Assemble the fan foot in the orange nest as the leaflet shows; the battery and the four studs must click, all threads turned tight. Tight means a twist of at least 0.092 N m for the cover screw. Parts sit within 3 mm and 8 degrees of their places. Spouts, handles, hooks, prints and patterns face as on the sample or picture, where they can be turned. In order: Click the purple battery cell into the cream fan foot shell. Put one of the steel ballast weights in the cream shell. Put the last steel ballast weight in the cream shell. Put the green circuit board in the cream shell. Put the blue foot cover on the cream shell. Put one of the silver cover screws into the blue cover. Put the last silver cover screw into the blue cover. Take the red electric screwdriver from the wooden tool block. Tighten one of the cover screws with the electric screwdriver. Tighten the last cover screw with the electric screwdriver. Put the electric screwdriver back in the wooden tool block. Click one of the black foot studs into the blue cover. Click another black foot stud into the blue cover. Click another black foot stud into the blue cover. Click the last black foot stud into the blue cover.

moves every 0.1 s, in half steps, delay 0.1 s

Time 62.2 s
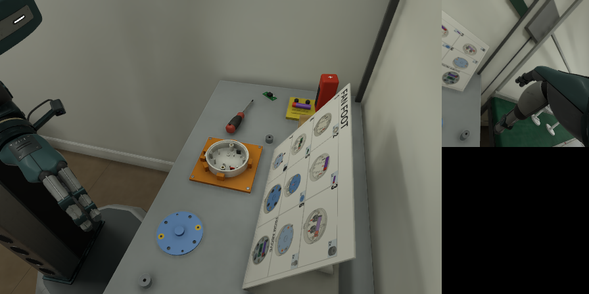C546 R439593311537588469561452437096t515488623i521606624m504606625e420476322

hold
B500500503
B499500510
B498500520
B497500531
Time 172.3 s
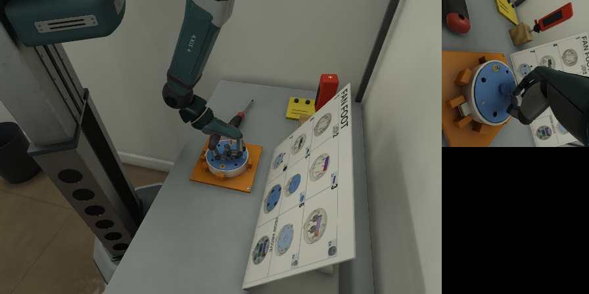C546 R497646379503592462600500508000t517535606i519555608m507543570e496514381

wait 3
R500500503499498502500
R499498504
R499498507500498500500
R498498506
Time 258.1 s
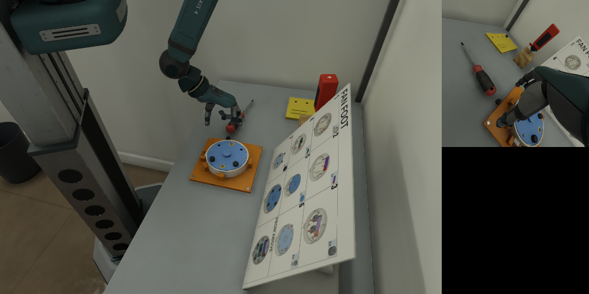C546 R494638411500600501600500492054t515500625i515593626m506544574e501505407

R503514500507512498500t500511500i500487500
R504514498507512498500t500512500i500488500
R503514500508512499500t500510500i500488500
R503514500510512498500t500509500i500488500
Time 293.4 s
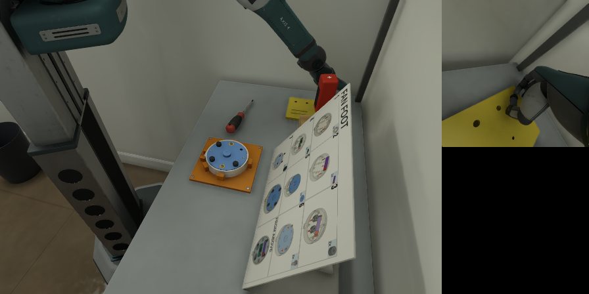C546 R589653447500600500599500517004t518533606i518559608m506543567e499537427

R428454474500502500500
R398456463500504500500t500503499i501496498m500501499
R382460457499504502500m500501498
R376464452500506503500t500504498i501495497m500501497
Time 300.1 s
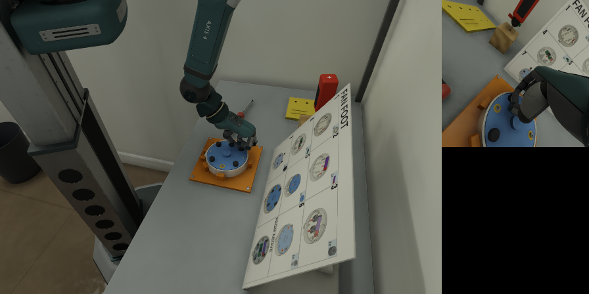C546 R506646391500600500596500472000t517539606i520549607m507545563e498508389

R492448501t500502501i500500501m500500502
R483430504t498486508i497519508m500499505
R474414507t496474510i496532509m500497508
R467406509t496475507i496531507m499499509
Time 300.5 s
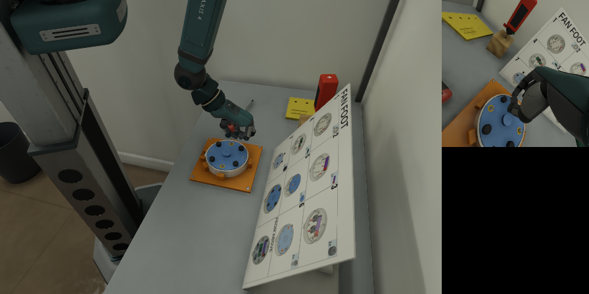C546 R504635391500600500596500472003t516534610i518559612m507544566e497499389

R467412509t498484502
R472426508t499491500m500501504
R481448505t500495500
R487466503500502500500m500500501
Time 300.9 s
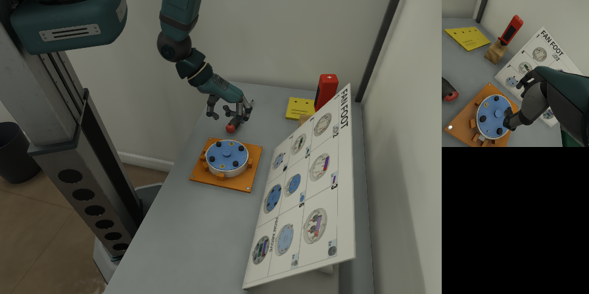C546 R497617393500600500596500472038t513510615i515584616m506543574e490479391

R493482502t502499500
hold
hold
R500502500500500500500
hold
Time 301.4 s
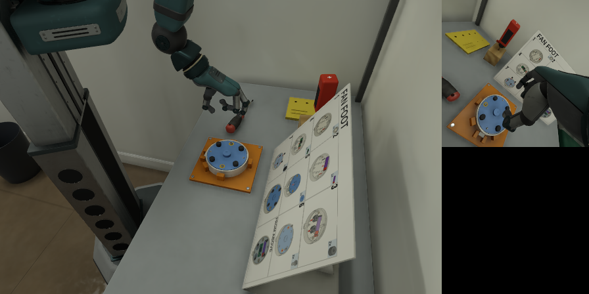C546 R497615393500600500596500471039t515510615i515584616m506543574e489477391

hold
hold
hold
hold
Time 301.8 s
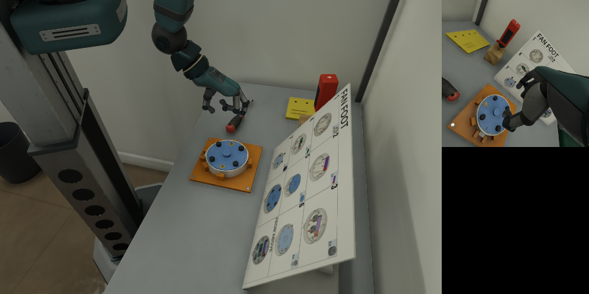C546 R496615393500600500596500471039t515510615i515584616m506543574e489477391

hold
hold
hold
hold
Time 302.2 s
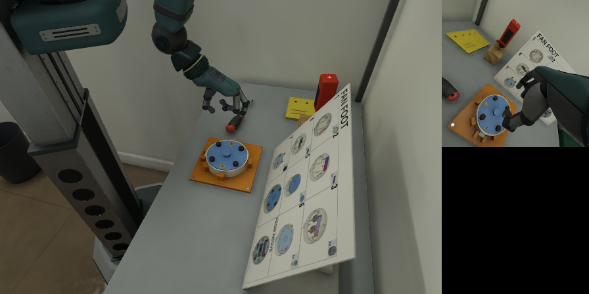C546 R496615393500600500596500471039t515510615i515584616m506543574e489477391

done
